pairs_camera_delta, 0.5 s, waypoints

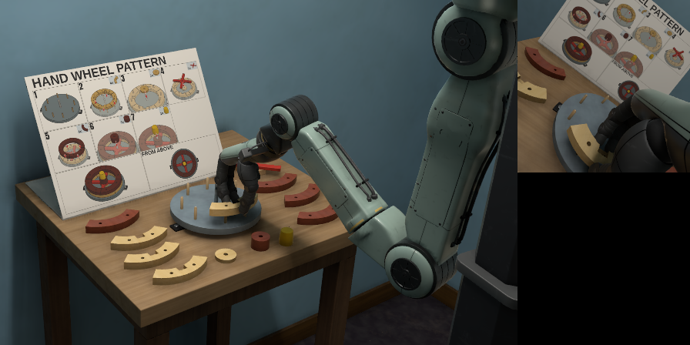R -43 60 1614, -7 89 45, -61 -40 69, 23, tips 19 36 148, 30 78 150, 8 78 149, -14 52 68. Base. Camera 854, 6 -89 -45

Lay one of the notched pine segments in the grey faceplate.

position x=-2 y=+20 z=+10 grip=-15 thumb thumb_x=+3 thumb_y=+30 thumb_z=-11 index index_x=-2 index_y=-16 index_z=-5 middle middle_x=-1 middle_y=-14 middle_z=-6 ring ring_x=+0 ring_y=+0 ring_z=+0 | base forward=+0 left=+0 turn_left=+0.0
